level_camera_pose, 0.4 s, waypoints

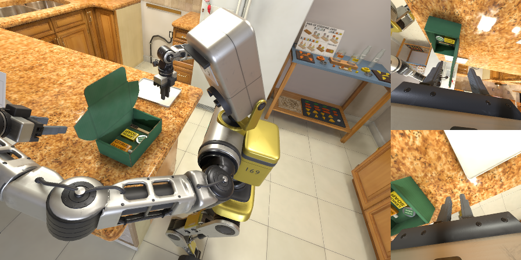R -76 565 805, 0 100 -1, 58 1 82, 20. L -354 425 401, 31 64 70, -92 0 40, 60. Base. Camera 677, 9 69 71, 99 -13 0
R481641451500600499558501582020 L412606350531564570408500540060 B500500500

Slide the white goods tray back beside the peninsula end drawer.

R490648471500600491598502519020
